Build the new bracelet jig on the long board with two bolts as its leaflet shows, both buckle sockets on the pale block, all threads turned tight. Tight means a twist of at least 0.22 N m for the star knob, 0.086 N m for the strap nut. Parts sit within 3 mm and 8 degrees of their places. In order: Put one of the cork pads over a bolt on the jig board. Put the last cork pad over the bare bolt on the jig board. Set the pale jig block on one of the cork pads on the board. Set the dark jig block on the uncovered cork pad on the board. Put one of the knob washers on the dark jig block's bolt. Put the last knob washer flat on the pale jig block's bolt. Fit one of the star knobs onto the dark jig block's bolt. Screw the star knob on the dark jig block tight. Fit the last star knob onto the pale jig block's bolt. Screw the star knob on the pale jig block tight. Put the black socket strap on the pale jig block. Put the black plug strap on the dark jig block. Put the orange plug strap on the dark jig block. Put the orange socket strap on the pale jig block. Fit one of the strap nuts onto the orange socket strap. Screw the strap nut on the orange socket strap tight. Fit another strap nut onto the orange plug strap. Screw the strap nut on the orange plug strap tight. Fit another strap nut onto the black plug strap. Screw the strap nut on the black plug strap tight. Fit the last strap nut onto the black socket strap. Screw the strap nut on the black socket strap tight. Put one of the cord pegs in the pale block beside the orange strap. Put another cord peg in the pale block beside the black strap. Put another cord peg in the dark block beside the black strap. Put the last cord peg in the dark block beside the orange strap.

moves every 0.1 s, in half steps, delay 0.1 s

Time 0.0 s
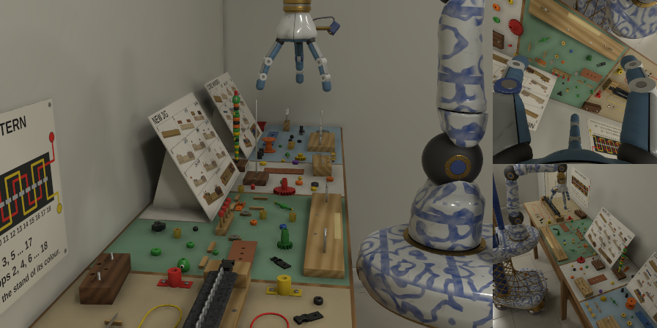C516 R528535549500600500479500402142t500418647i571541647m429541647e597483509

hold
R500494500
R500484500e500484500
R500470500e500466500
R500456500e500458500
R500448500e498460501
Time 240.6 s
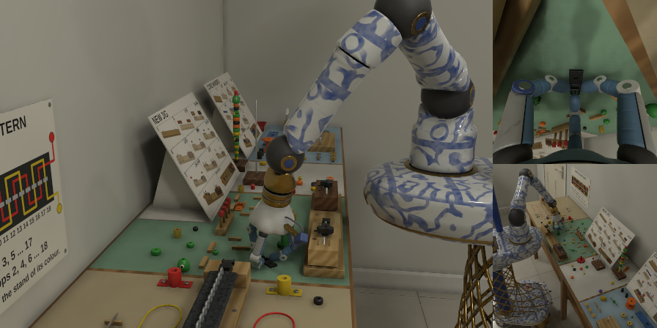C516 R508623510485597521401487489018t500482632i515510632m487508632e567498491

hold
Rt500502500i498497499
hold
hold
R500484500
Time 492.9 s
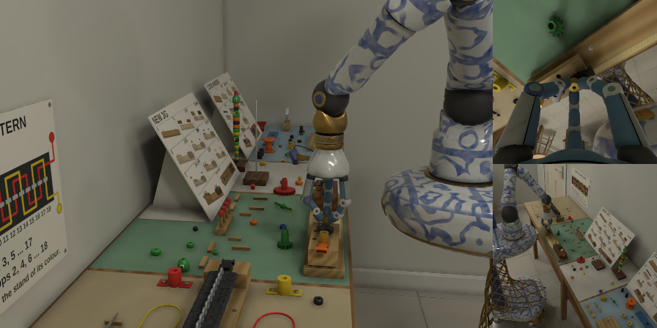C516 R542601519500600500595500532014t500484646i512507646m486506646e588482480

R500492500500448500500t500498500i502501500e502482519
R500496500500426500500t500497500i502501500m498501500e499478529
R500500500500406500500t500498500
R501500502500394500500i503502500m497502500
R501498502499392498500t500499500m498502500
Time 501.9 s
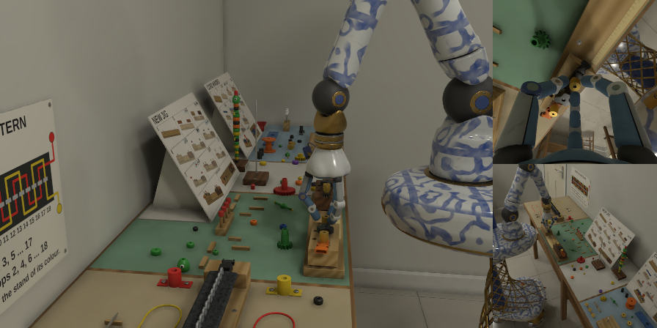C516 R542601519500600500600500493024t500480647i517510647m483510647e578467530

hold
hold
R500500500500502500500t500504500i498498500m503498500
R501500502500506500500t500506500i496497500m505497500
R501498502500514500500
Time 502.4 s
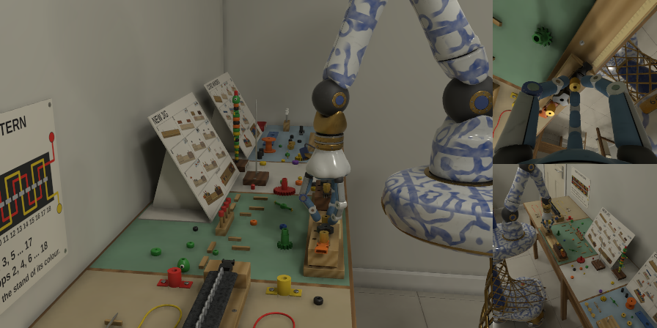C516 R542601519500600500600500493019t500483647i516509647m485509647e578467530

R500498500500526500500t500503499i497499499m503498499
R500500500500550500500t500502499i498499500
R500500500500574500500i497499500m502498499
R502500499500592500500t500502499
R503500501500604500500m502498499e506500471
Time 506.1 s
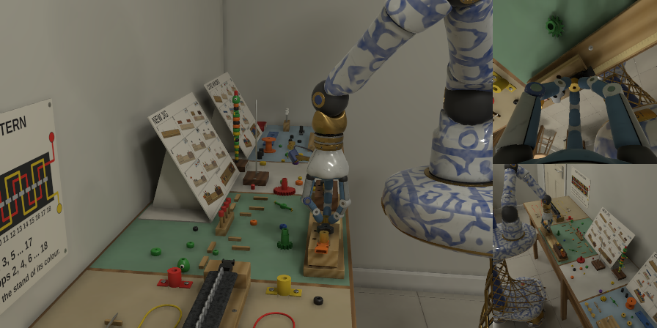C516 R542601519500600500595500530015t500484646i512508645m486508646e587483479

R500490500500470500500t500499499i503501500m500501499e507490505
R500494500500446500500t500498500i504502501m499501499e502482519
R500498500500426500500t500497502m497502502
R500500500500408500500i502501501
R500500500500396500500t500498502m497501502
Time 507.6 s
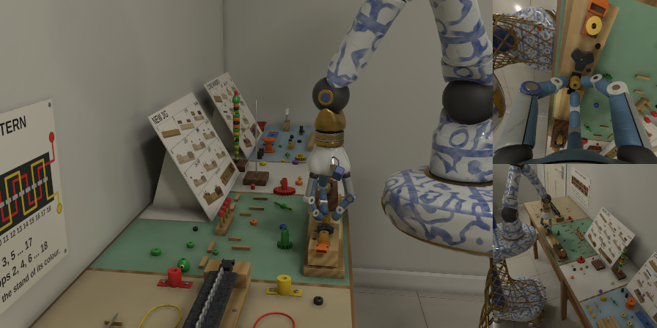C516 R542600519500600500403500524024t500480647i517510646m483510646e584468507

R500500500499392498500
R500498500499392498500
R500498500500392500500e498496523
R500500500500390500500
R500500500500390500500
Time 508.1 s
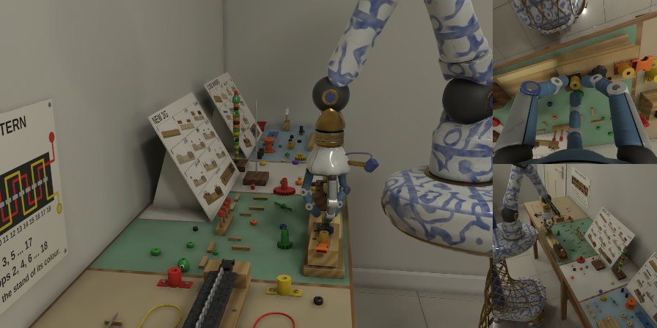C516 R542600519500600500431500428024t500480647i517510646m483510646e583467515

R500500500500392500500
R500500500499392498500
R500500500499392498500
R500500500500392500500e498498519
R502498499500392500500
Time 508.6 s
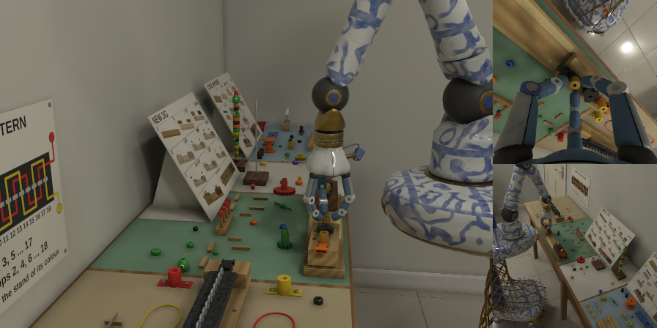C516 R542600519500600500529500404024t500480647i517510646m483510646e581466522

R502498499500392500500
R500502500500392500500
R500508500500390500500
R500514500498398501500
R500510500498440501500
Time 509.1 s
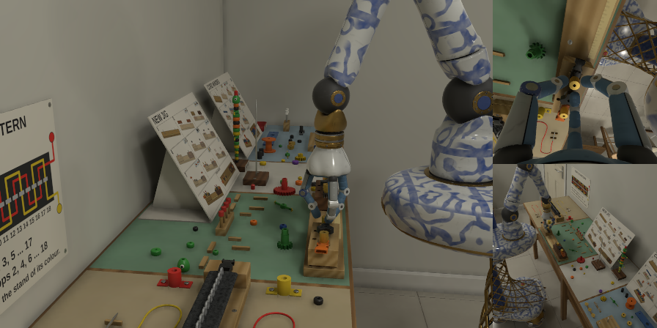C516 R542601519500600501597500477023t500480647i517510646m484509646e578467529

R500504500500482500500
hold
hold
R501498502500502500500t500503500i499499501m502499500
R500498500500506500500t500505500i497498501m504498500
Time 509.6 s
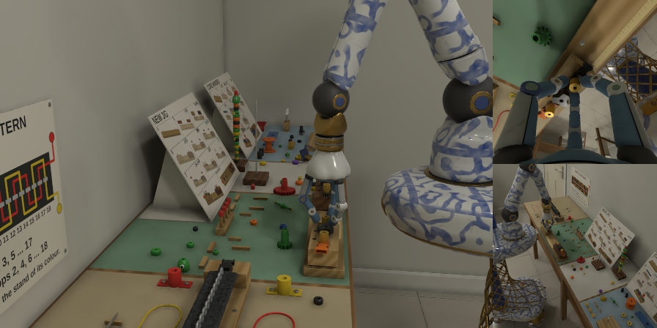C516 R542602519500600500600500494024t500480647i517510646m483510646e578467530

R500500500500512500500t500505500i496498500
R500500500500518500500t500505500i495497500m504498500
R500500500500532500500t500503499i496498498m503498499
R500500500500550500500t500509495i489494493m510494494
R501500502500568500500t500514492i483490489m516491490
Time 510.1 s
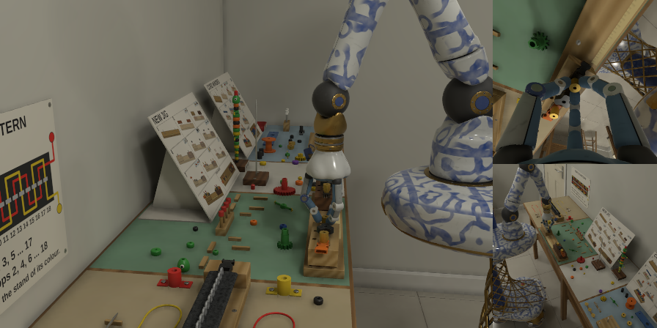C516 R542602519500600500596500473015t500485647i514507647m487508646e578467528

R500500500500584500500i483491489m515491490
R500498500500598500500t500516491i480489487m519488487
R500498500500608500500t500519489i477488484m520486485e507500468
R500498500500612500500i476487483m521486484
R502498499502612499500t500519489m522486484
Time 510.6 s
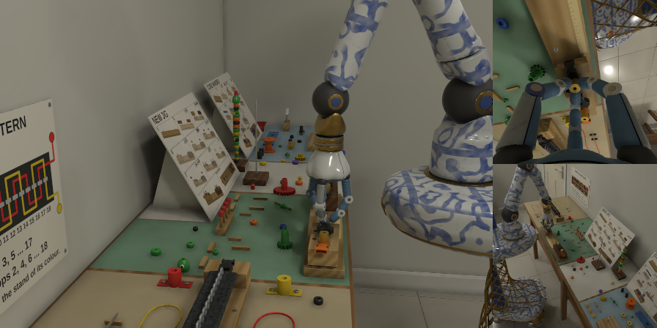C516 R542602519500600500538500408012t500486646i512507645m488507645e579467521

R501498502502612499500t500520488i475487482m523486483
R501498502500612500500
R501498502500614500500
R500498500500614500500
R500498500500610500500e508504465
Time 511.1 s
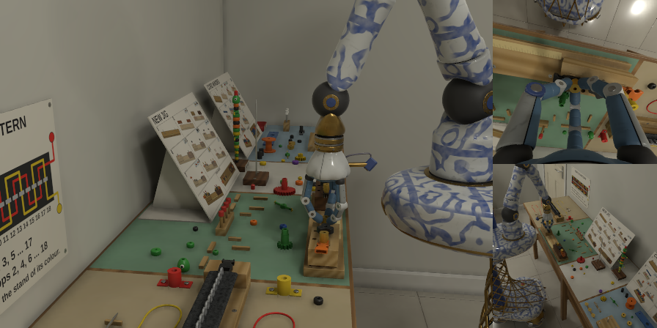C516 R542602519500600500435500424011t500487645i512507645m488507645e580468514

R501498502500608500500i475485481m524485482
R500498500500592500500
R500498500501570502500t500518490i477489484m520486485
R500498500503552501500t500514493i481492489m515488490
R500498500502538499500
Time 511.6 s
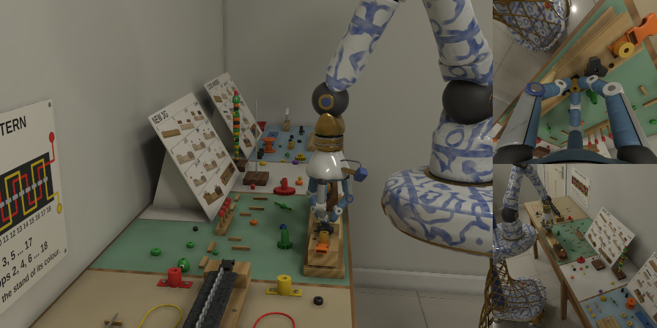C516 R542602519500600500400500499011t500487646i512506645m489508645e582470507

R501498502500520500500
hold
R500498500500502500500
Rt500516491i478490486m518487487
Rt500518489i476489484m520485485
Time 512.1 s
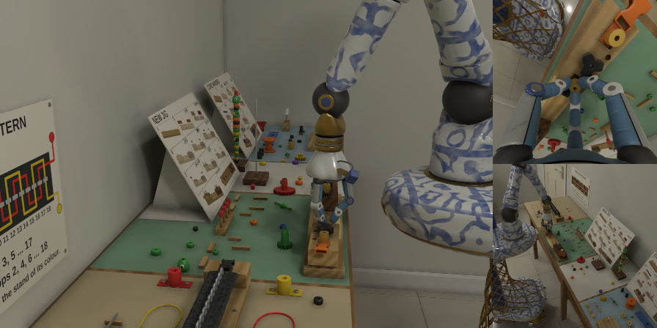C516 R542602519500600500401500513012t500486646i512506646m488507645e582470506

Rt500519489i476489483
R501498502500510500500
R501498502500518500500i475489483m520485484
R500498500500522500500t500519489m521484484
R500498500500524500500
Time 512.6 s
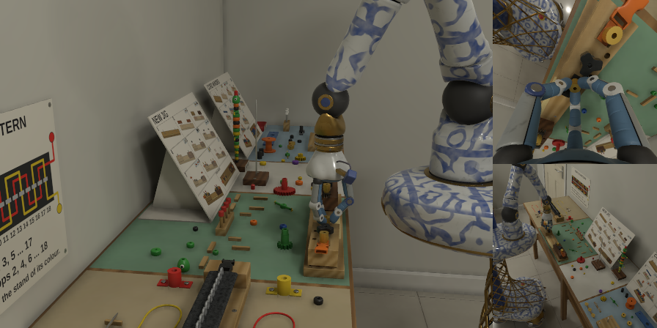C516 R542602519500600500402500521011t500486646i512506646m489507645e582470505

R501498502500524500500
R501498502500522500500
R500498500500522500500
R500498500500524500500
R501498502500524500500
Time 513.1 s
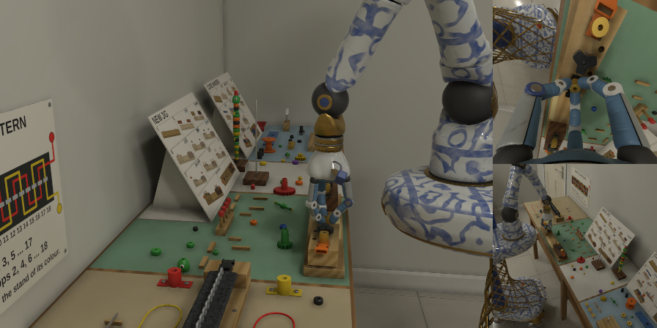C516 R542602519500600500409500542011t500486646i512506646m489507645e582471504

R501498502500522500500e505504487
R500498500501522502500
R500498500501522502500m519483485
R500498500500524500500
R500498500500524500500
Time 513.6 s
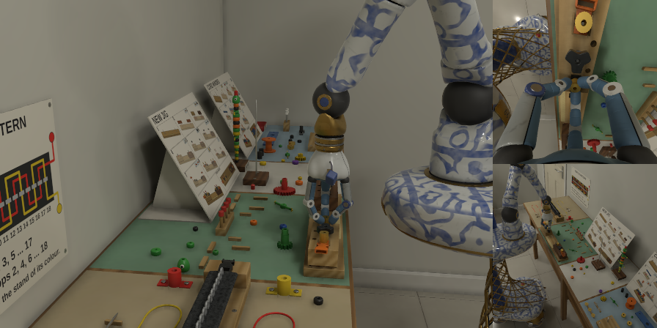C516 R542602519500600500421500561011t500486646i513505646m489508645e583472501

R500498500500524500500i473491483
R500498500500524500500
R500498500500522500500m518482485
R501498502500522500500
R501498502500524500500i473492483m518480484
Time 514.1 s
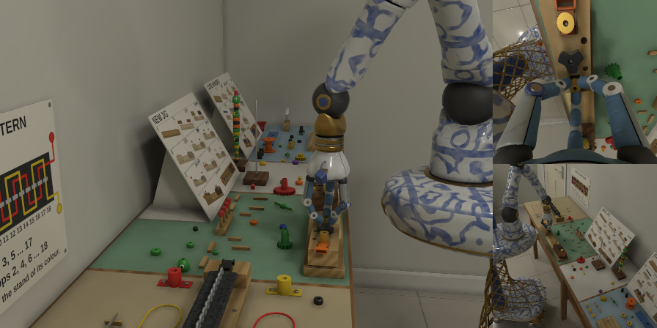C516 R542602518500600500435500576012t500486646i513505645m489509645e583472499

R501498502500524500500
R501498502500524500500i473494483m517479484
R501498502500524500500
R503498501500522500500t501518489i473495484m517478484
R503498501500522500500
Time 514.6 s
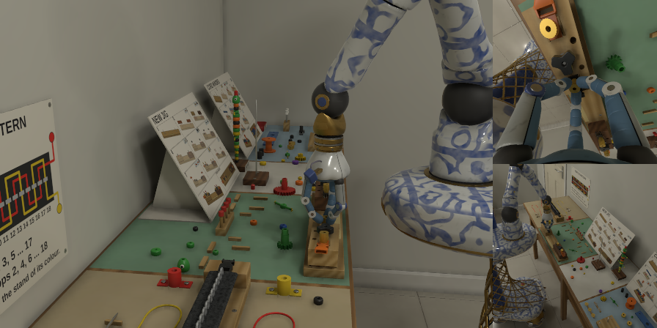C516 R542602518500600500454500589011t500487646i513504645m488507645e584473497

R501498502500524500500i473496484m520483484
R501498502500524500500t501519489i473493483
R501498506502524499500t501517490i473489481m518503492
R504500509502520499500t501515492i476488483m518503492
R507500510500512500500
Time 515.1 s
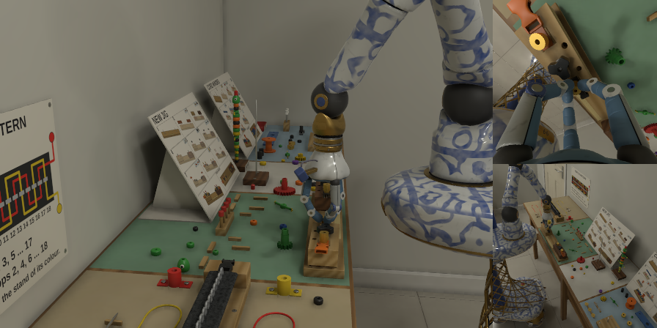C516 R541602517500600500474500597007t500490643i509508645m492491639e584474494

Rt501513493m517503492
Rt501512494i478490485m516504492
Ri481488486m515505494
Rt500509495i486491491m509500496
R505500511502496499500t500503498i495497497m504501499
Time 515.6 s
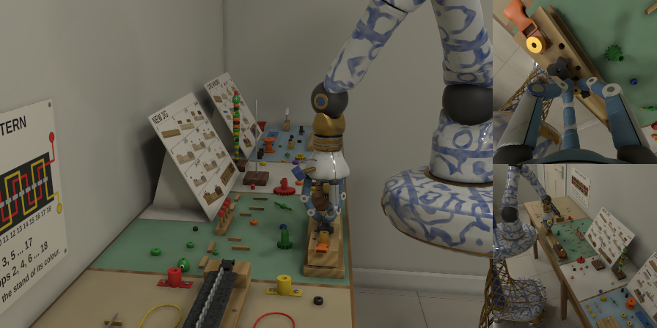C516 R541602517500600499478501597006t500490644i510506645m492491640e584474495

R505500511502492499500t500499500i500501500m499500500
R506494508502490499500i500502500m499502500e506496499
R505488506500488500500t500500499i500502500m498503500e512494501
R503484505500488500500t500501498i500502499m499503500e513490505
R502484504t500499498i501502499m497502500
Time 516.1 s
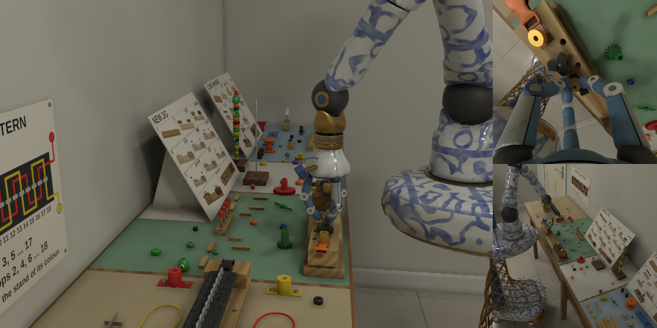C516 R542600519500600500470500595012t500486645i513508646m490492640e586473495

R500490500t500498500i503502500m496506502
R500496500500498500500t500496502i504502501m494510505
Rt500496502m495513505
Rt500496502i503500501m496511505
R500498500t500498501i501499501m499508503
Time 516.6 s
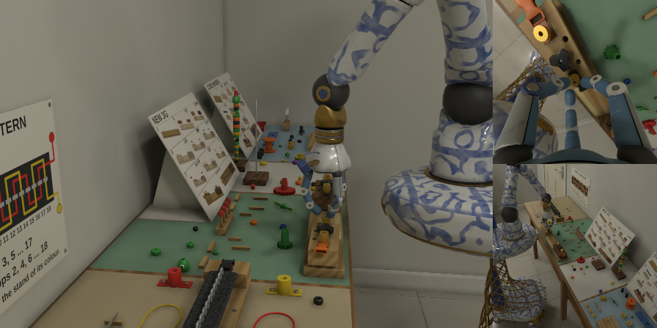C516 R542598519500600500468500595019t500482646i516510646m484503644e587472496

R500486500m500505502
R496474502
R477478511500504500500
R451490523500510500500
R426498535500512500500
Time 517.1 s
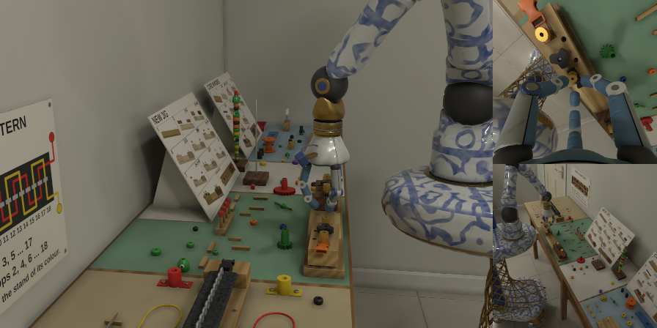C516 R539594520500600500470500595023t500481646i517509647m484510647e586472496

R412500544500514500500
R405502548500516500500
R403502548501518502500e425550500
R405502548501518502500e430552507
R405502548501516502500e431554518
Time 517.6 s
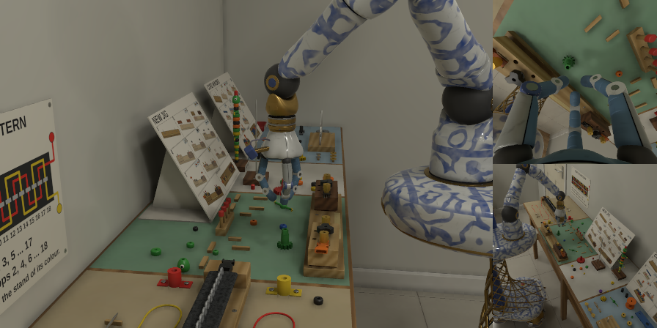C516 R514594533501600500485500599022t500481646i517509647m484510647e566485497

R405502548499516503500e435552527
R406502545499516503500e438552532
R419504539499514503500e448548531
R439508529499512503500
R466514516
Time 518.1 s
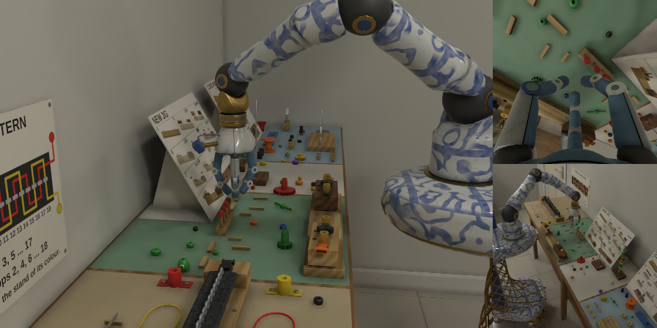C516 R490595545501600500499500600022t500481646i517509647m484510647e550499505

R487520506502502504500
R498514501
hold
hold
hold
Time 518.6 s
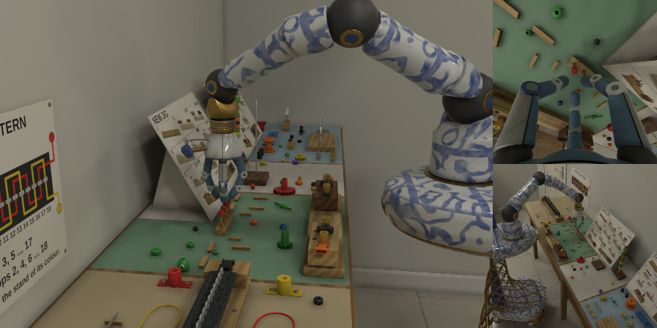C516 R487598547500600500501500600022t500481646i517509647m484510647e548501505

hold
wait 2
R493518495
R486536489498500501500
R488538493
R495530498
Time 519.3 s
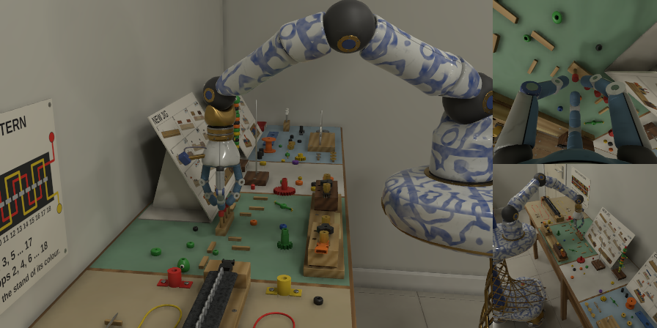C516 R485604545500600500501500600022t500481646i517509647m484510647e546505506

R499524498
R502520499500500500500
R500510500
R500502500
hold
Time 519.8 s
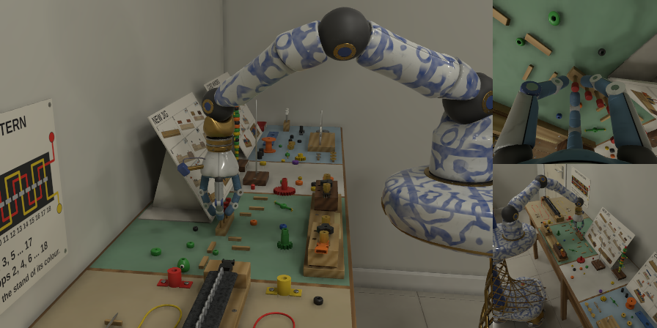C516 R484609545500600500501500600022t500481646i517509647m484510647e545507506

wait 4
Rt500505500i495497500m505497500
hold
Rt500505500i495497500
Rt500505500i495497500m505497500
Rt500505500i495497500m505497500
Rt500501500i498499499m501499499
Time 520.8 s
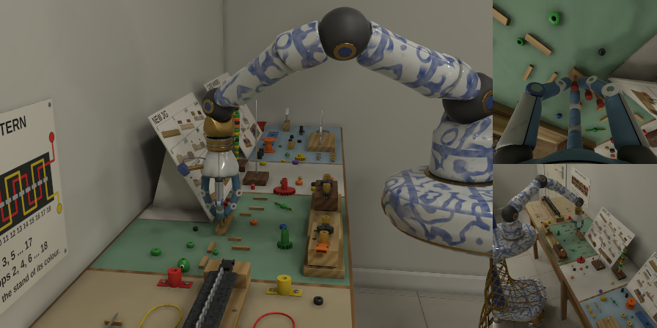C516 R484609545500600500501500600010t500487647i511506648m489507647e545507506

Rt500504497i492496495m507496495
Rt500509494i486492491m513492491
Rt500513493i483490489m517490489
Rm516491490
hold
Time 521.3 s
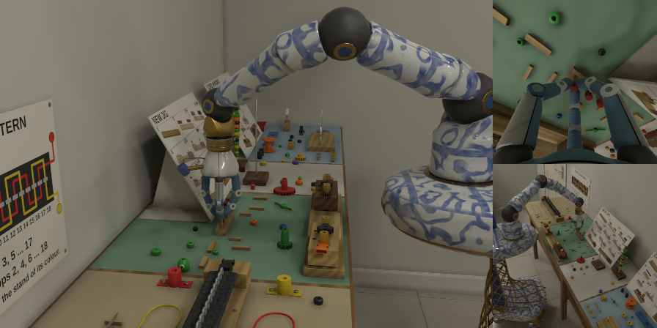C516 R484609545500600500501500600007t500488646i510505646m490506646e545507506

hold
R500484500
R500462500
R504440498500498500500
R511426490500490500500e526460490
R541438465500466500500e545444474
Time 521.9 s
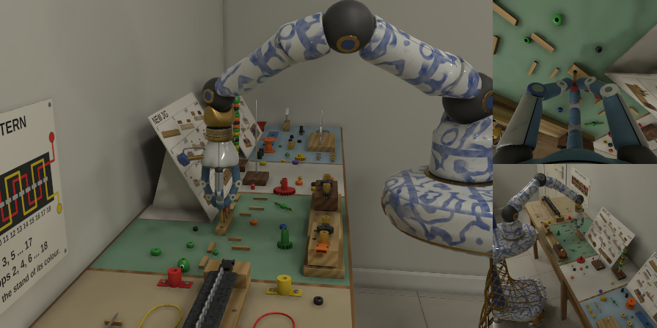C516 R485599544500600500499500600007t500488646i510505646m490506646e549500505

R571458440500440500500
R587472427502428499500
R591480426501424497500
R590482424501422497500
R590482424501424497500
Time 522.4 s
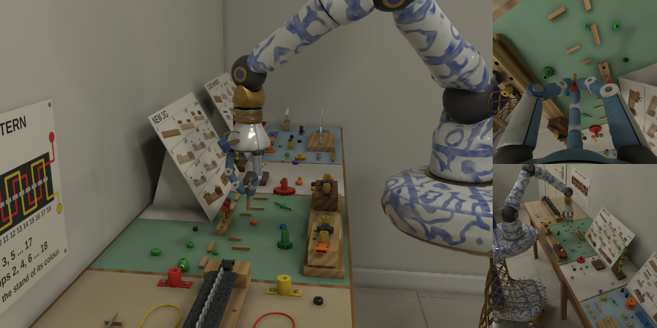C516 R505589527499600500443499582007t500488646i510505646m490506646e571480499

R592482423501424497500e583446502
R588484425499424498500e579452509
R581486433499432498500
R567492446501444497500
R539506466501466497500
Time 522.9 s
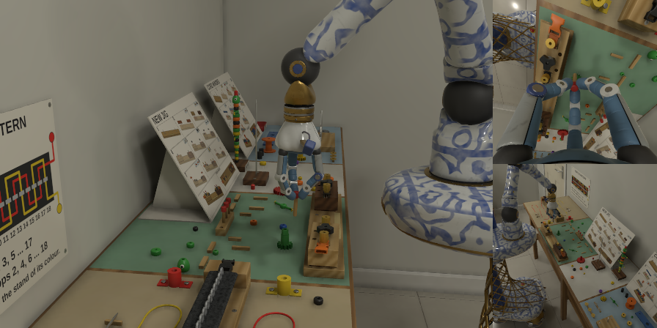C516 R529585507499600500404499528007t500488646i510505646m490506646e591467502

R515520486499486498500
R503516496499496498500
hold
hold
hold
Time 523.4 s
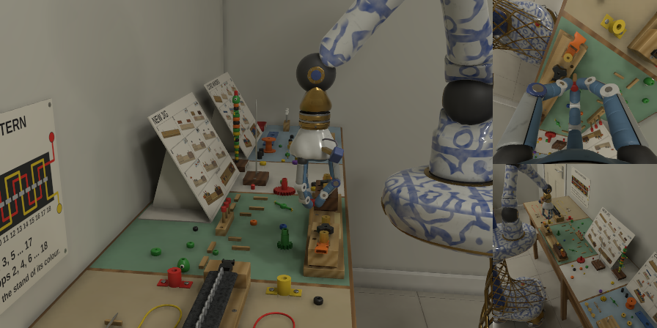C516 R532588504500600500401500517007t500488646i510505646m490506646e590468501

hold
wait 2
R504516500497500499500
R509530500496500495500
R508530503496500495500
R505520502
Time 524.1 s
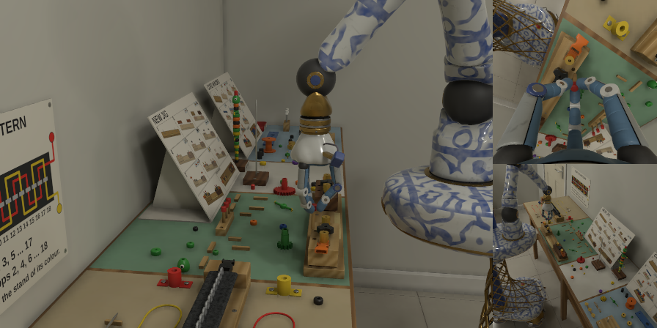C516 R534592504502600498401502517007t500488646i510505646m490506646e587470501

R503514501i485490490m514491491
R500512500
R500512500
R500510500
hold
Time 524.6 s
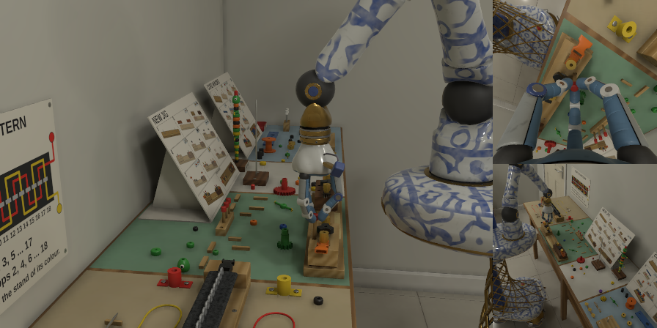C516 R534596504502600497401503517007t500488646i510505646m490506646e584471500

hold
hold
hold
hold
hold
hold
